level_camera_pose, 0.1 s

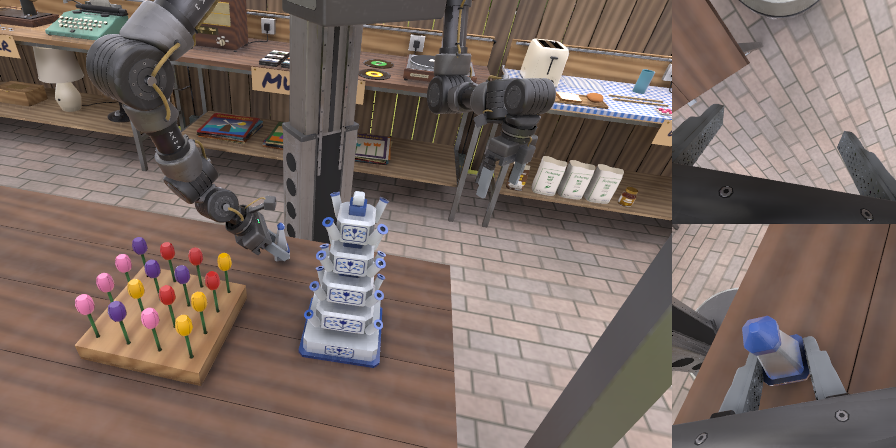R -90 656 780, 63 74 22, 32 0 -95, 38. L 410 469 829, 0 100 0, 82 0 58, 110. Camera 691, 4 59 81, 100 -7 0
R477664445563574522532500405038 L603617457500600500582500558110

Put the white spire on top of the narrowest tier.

R478653445563574522532500405028
